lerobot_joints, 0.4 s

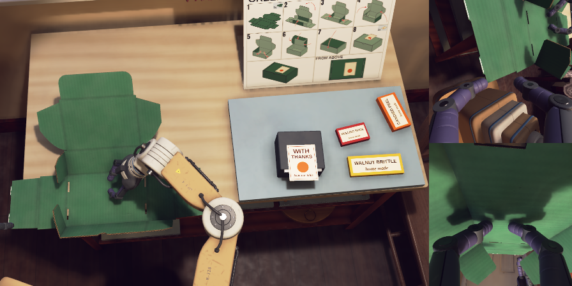R joints 104 20 -91 71 -63 29 -35, 497 -55 18, -3 59 -80, -100 -7 -1, 20, tips 0 -19 146, 0 18 146. L joints 130 73 -125 125 -36 21 -123, 385 222 37, 21 -70 -68, -15 -71 69, 35, tips 0 26 146, 0 -25 147. Torso joints 275. Base. Camera 65 -317 1389, 37 -2 -93, -3 -100 1
{"right_j1.pos": 103.8, "right_j2.pos": 20.2, "right_j3.pos": -91.5, "right_j4.pos": 70.6, "right_j5.pos": -62.9, "right_j6.pos": 28.6, "right_j7.pos": -34.6, "right_grip.pos": 16, "right_thumb_x.pos": 0.0, "right_thumb_y.pos": -18.9, "right_thumb_z.pos": 145.7, "right_index_x.pos": 0.0, "right_index_y.pos": 18.0, "right_index_z.pos": 146.2, "left_j1.pos": 130.5, "left_j2.pos": 73.0, "left_j3.pos": -124.9, "left_j4.pos": 125.3, "left_j5.pos": -36.1, "left_j6.pos": 20.9, "left_j7.pos": -122.7, "left_grip.pos": 27, "left_thumb_x.pos": 0.0, "left_thumb_y.pos": 26.1, "left_thumb_z.pos": 146.0, "left_index_x.pos": 0.0, "left_index_y.pos": -25.1, "left_index_z.pos": 146.9, "t1.pos": 275.0, "forward.pos": 0.0, "left.pos": 0.0, "turn_left.pos": 0.0}

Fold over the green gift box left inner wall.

{"right_j1.pos": 103.1, "right_j2.pos": 19.9, "right_j3.pos": -91.8, "right_j4.pos": 70.8, "right_j5.pos": -62.7, "right_j6.pos": 27.9, "right_j7.pos": -34.5, "right_grip.pos": 35, "right_thumb_x.pos": 0.0, "right_thumb_y.pos": -24.3, "right_thumb_z.pos": 147.2, "right_index_x.pos": 0.0, "right_index_y.pos": 36.0, "right_index_z.pos": 151.0, "left_j1.pos": 121.7, "left_j2.pos": 71.2, "left_j3.pos": -121.4, "left_j4.pos": 125.5, "left_j5.pos": -33.8, "left_j6.pos": 16.0, "left_j7.pos": -124.1, "left_grip.pos": 27, "left_thumb_x.pos": 0.0, "left_thumb_y.pos": 25.3, "left_thumb_z.pos": 145.9, "left_index_x.pos": 0.0, "left_index_y.pos": -25.1, "left_index_z.pos": 146.0, "t1.pos": 274.1, "forward.pos": 0.0, "left.pos": 0.1, "turn_left.pos": 0.0}
